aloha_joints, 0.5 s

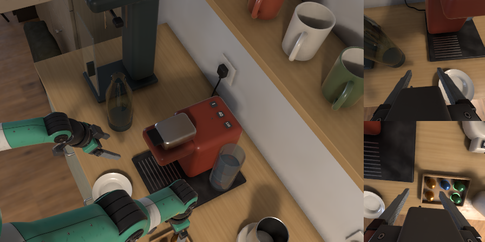R joints -12 39 16 0 -55 12, 380 -116 72, 0 0 -100, 0 -100 0, 80. L joints -4 -10 86 -4 -43 6, 332 185 97, 55 0 -83, 0 -100 0, 68. Torso joints 607. Base. Camera 135 -366 1146, 35 43 -83, 87 -49 11
[-0.074, -0.179, 1.504, -0.064, -0.742, 0.110, 0.85, -0.215, 0.675, 0.285, 0.000, -0.960, 0.215, 1.00, 0.607, 0.000, 0.000, 0.000]

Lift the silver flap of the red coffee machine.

[-0.527, -0.319, 1.780, -0.734, -0.679, 0.919, 0.85, -0.215, 0.676, 0.283, 0.000, -0.959, 0.215, 1.00, 0.607, 0.000, 0.000, 0.000]
